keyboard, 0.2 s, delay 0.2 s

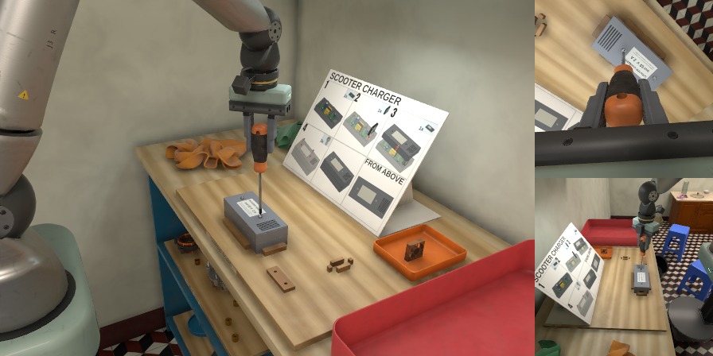R -12 359 853, 0 100 0, -96 0 28, 32. Camera 1391, 0 45 89, 100 -1 0

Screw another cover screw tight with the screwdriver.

> a1 s1 q23 x10
